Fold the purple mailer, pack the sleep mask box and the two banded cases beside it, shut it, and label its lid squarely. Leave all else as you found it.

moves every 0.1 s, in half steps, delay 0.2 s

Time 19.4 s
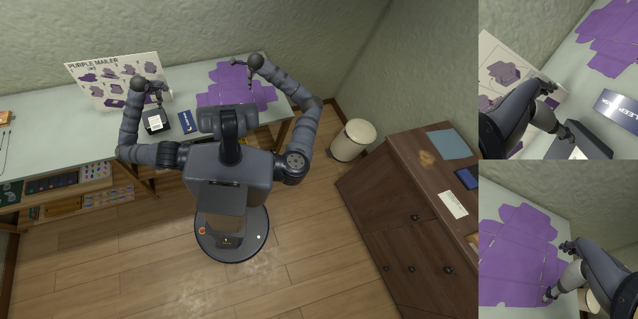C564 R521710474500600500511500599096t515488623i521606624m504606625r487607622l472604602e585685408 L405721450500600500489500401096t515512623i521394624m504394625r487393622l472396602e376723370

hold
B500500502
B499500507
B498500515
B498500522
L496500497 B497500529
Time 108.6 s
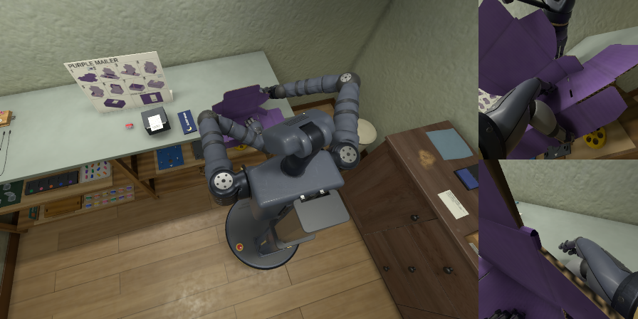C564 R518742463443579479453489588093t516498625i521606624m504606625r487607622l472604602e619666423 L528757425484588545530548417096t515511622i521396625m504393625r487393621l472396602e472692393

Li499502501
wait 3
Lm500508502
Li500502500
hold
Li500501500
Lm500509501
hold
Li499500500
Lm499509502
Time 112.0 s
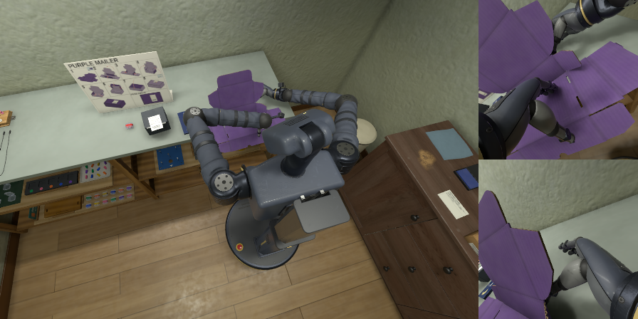C564 R522740474410535473469492595096t516485621i521606624m504606625r487607622l472604602e629696419 L528749426500600501535501406096t515512623i521394624m504395626r487393621l472396602e459683389

Rt499501501
Rt499502502 L497522495489500496500
Rt500503502
R499504503 Lm499505502
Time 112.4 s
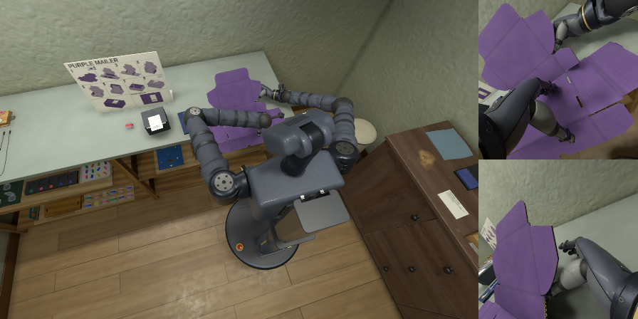C564 R521742476409531474469489595096t515485621i521606624m504606625r487607622l472604602e627700419 L528749426500600501535501406096t515512623i521394624m504395626r487393621l472396602e459683389

Lm499504502
hold
hold
hold
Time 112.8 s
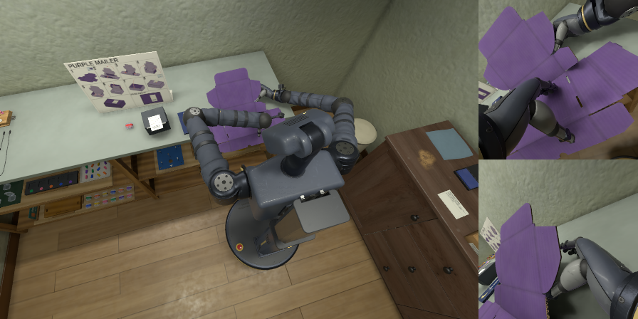C564 R522742476409531474469490595096t515488623i521606624m504606625r487607622l472604602e627700419 L528749425500600501534501406096t515512623i521394624m504395626r487393621l472396602e459683389

hold
hold
Lm499504501
hold
Lm499503501
Lm499503502
hold
hold
L495522498
hold
Lm499503503
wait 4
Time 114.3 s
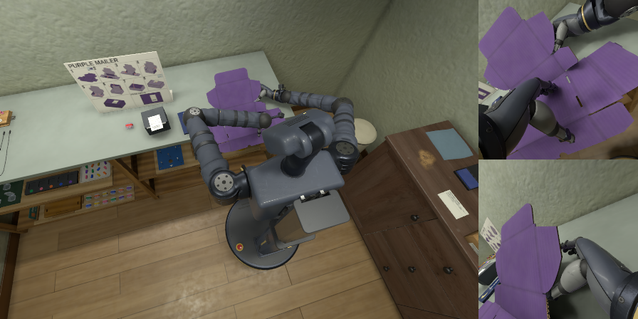C564 R522742476409531474469489595096t515488623i521606624m504606625r487607622l472604602e627700419 L528749425500600501534501406096t515512623i521394624m504394626r487393621l472396602e458683389

hold
hold
Lm500502501
Rt501500500
Lm500501501
Lm499501502
hold
R499502503t500499500
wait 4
Rt501499500
Lm499501501
hold
hold
Rt501500500
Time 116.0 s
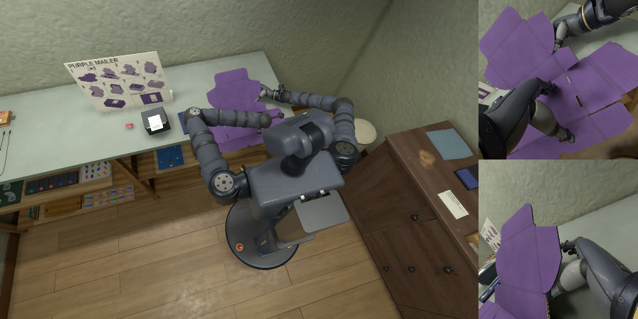C564 R522742476409531474469489595096t515488623i521606624m504606625r487607622l472604602e627700419 L528749425500600501534500406096t515512623i521394624m504394625r487393621l472396602e458683389

Lm499500502
hold
Rt502499500
hold
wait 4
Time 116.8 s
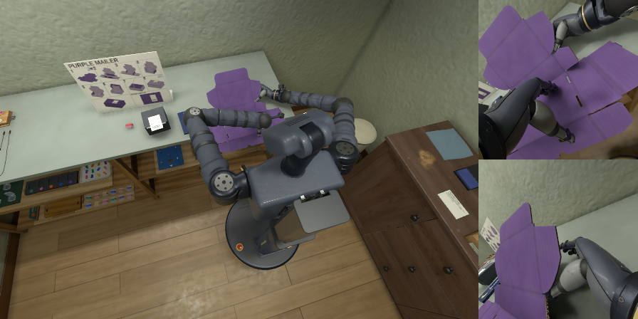C564 R522742476409531474469489595096t516488623i521606624m504606625r487607622l472604602e627700419 L528749425500600501534500406096t515512623i521394624m504394625r487393621l472396602e458683389

Rt500499500
hold
hold
Lm498500502
hold
Rt501500500
hold
hold
Rt501500500
Rt499500500
Rt499500500 Lm499500501
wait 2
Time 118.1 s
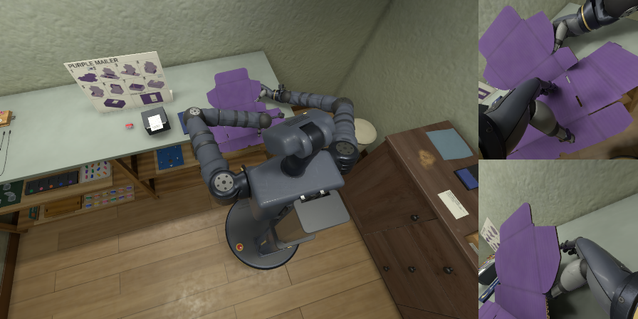C564 R522742476409531474469489595096t515488623i521606624m504606625r487607622l472604602e627700419 L528749425500600501534501406096t515512623i521394624m504394625r487393621l472396602e458683389

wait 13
Lm500500502
hold
hold
hold
Rt501500500
Lm499500501
hold
hold
hold
Rt501499500
hold
hold
hold
hold
hold
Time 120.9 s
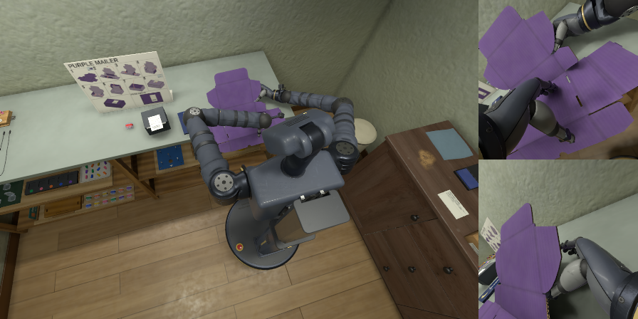C564 R522742476409531474469489595096t515488623i521606624m504606625r487607622l472604602e627700419 L528749425500600501534500406096t515512623i521394624m504394625r487393621l472396602e458683389

Rt501499500
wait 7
Lm498500501
hold
Lm498500502
Rt500499499
hold
hold
hold
Rt501499500 Lm499500501
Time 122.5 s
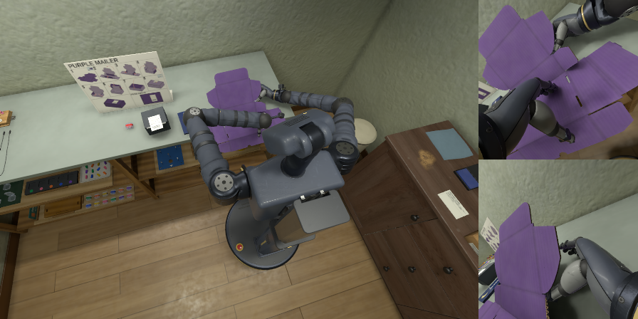C564 R522742476409531474469489595096t515488623i521606624m504606625r487607622l472604602e627700419 L528749425500600501534501406096t515512623i521394624m504394625r487393621l472396602e458683389

Rt501500500
Rt501502500
Rt501503501
hold
hold
Rt500498500
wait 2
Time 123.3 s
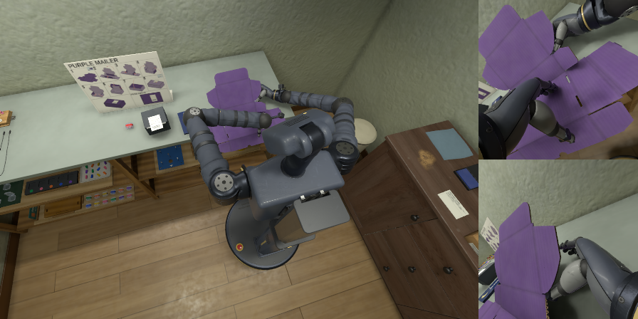C564 R522742476409531474469489595096t516491623i521606624m504606625r487607622l472604602e627700419 L528749425500600501534500406096t515512623i521394624m504393625r487393621l472396602e458683389

Rt500499500
hold
Lm500500502
hold
hold
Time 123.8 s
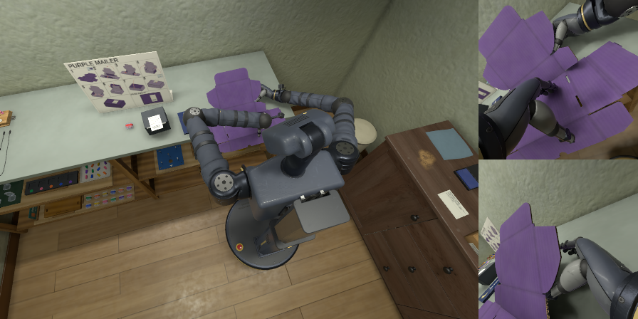C564 R522742476409531474469489595096t515488623i521606624m504606625r487607622l472604602e627700419 L528749425500600501534500406096t515512623i521394624m504393625r487393621l472396602e458683389

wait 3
R516500515503500501500t500506501i500491501m500495500r500495500l500497502 L494510501490504498500
R536498525505500502500t500512501m500488500r500488500l500491505 L487498502490506498500m499500501
R559498536505500502500t500509501i500493500m500488500r500489500 L463492506496504497500
R577494536500500500500t500504501i500495500m500495500r500495500l500496502 L440492509502502499500e448484474
R592490525490500489500m500498500r500498500l501498501 L424498507503500501500m500500499
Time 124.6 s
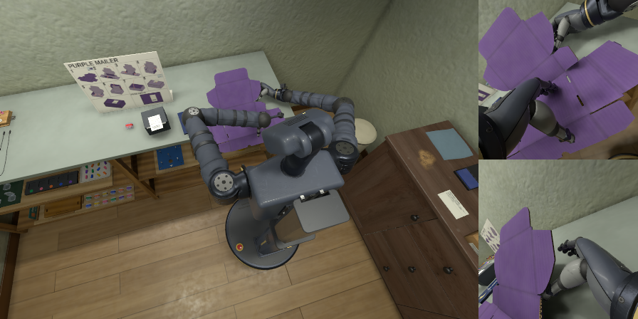C564 R527742480408531474469487594087t515495624i521597625m504598625r488598622l472598605e629698419 L526748426500600498532498405096t515512623i521394624m504394627r487393621l472396602e454682387

R593488509484500481500 L425504505
R565490498484498481500t500499499 L446506508
R532496487487494486500t500502499 L471506514
R516498482490490489500 L487504519500502500500
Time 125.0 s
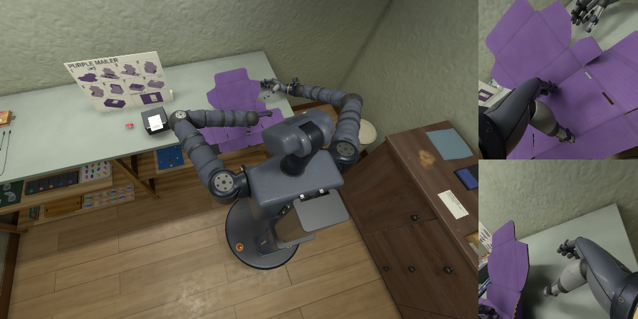C564 R544740484411536473469494595081t515497625i521593625m504594625r488595622l472595607e635690418 L512748427500600500531500405096t515512623i521394624m504394626r487393621l472396602e444681381

R516498482490490489500t500502500i500498500m500498500 L495502522500504500500
R516496483489492490500i500500501m500499500 L496500524500504500500
R514496482489492490500i500501500 L496500524500506500500
R513496481490492489500i500501500 L496500520
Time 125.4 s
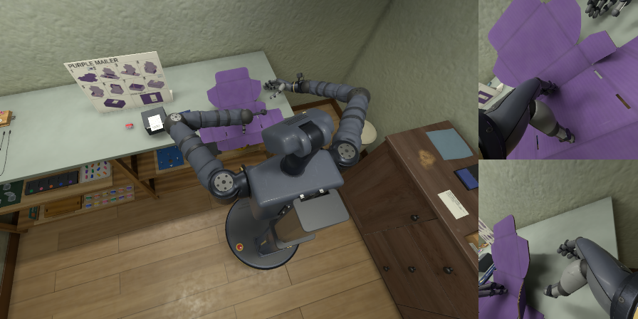C564 R550740481416541465464506593079t515499624i521593625m504594625r488594622l473595607e637681417 L508748431500600500530500405096t515512623i521394624m504394626r487393621l472396602e442681379

R513496481490492489500 L498500514500502500500e502494504
R516498483489492490500 L500500509500502500500e502494504
R516498483489490490500 L503500501e502498504
R516498482490492489500 L519494484e508498507
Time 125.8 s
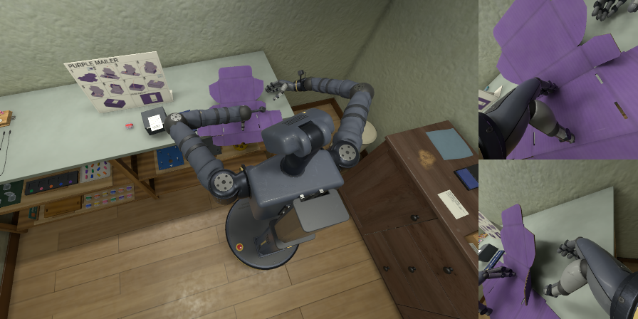C564 R553739476421544457460516590078t516500625i521593625m504593625r488594622l473595607e637675417 L507748435500600499527499404096t515512623i521394624m504394626r487393621l472396602e442680379

R514496482490492489500e499482498 L541488469e522496514
R515496480489492490500e501488497 L566490457e539498530
R514498482489492490500e499490498 L581494451e554502534
R498502481492494493500e496494502 L570500456496500500500
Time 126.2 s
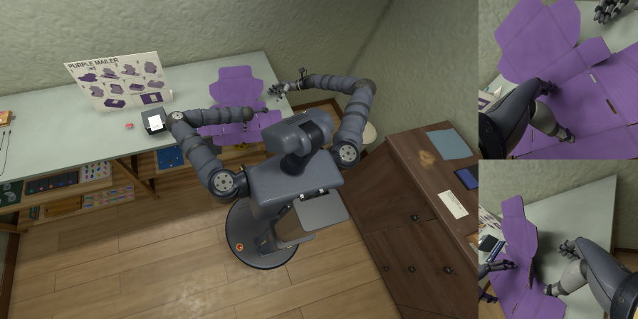C564 R557738472428546448456527586078t516500625i521593625m504593625r488594622l473595607e636670417 L512747432500600500526500404096t515512623i521394624m504394626r487393621l472396602e444680381

R479510479e496500502 L550508465493500499500
R465510477499498498500e493500503 L524514480493500499500
R464508480 L506518493495500498500
R477504489 L500520500495500498500
